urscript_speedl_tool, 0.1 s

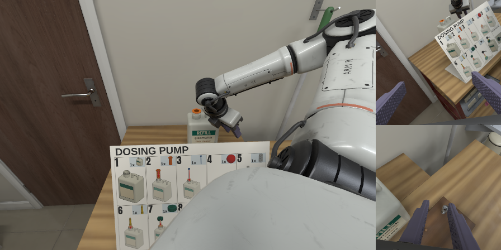R 176 398 519, 48 80 36, 62 -2 -78, 36. L -365 213 -1, 36 48 80, 84 21 -50, 128. Head -58 35. Camera 560, 0 58 82, 100 0 0

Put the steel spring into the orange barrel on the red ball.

speedl(in_tool([-0.091, 0.064, 0.154, -0.15, 0.26, 0.25]), a=5) # right
rq_move(183) # right
speedl(in_tool([0.000, 0.000, -0.001, 0.00, 0.00, 0.00]), a=5) # left
rq_move(0) # left
set_head([0.00, 0.00])
